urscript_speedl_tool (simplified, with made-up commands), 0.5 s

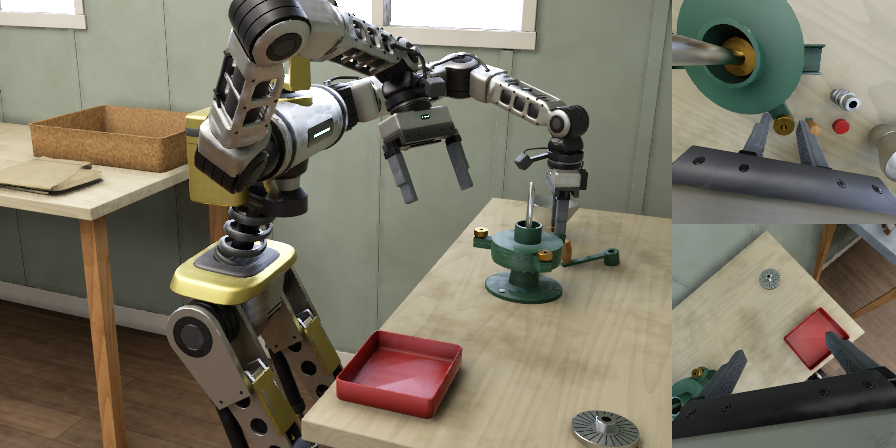R 156 333 1156, 32 86 -39, -78 0 -63, 110. L 448 509 1502, 0 100 0, 11 0 99, 37. Base. Camera 1425, 0 32 95, 100 0 0

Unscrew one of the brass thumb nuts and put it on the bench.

right: speedl(in_tool([0.000, 0.000, 0.000, 0.00, 0.00, 0.00]), a=5)
right: rq_move(0)
left: speedl(in_tool([0.000, 0.001, 0.000, 0.00, 0.01, 2.09]), a=5)
left: rq_move(170)
set_base([0.000, 0.000, 0.000])
